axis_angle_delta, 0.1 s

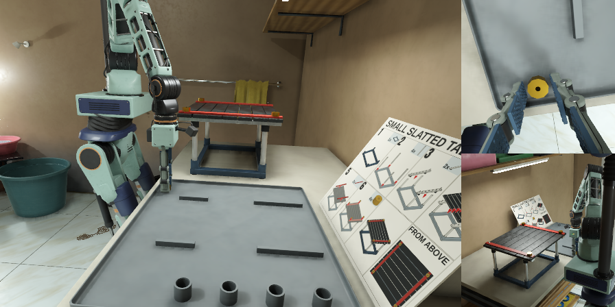R 296 -380 28, 0 0 -100, 8 -100 0, 36. Base. Camera 506 -1170 362, -2 96 -28, 100 4 5

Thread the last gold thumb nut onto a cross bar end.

gripper: 1.9
base: 0.0 0.0 0.0
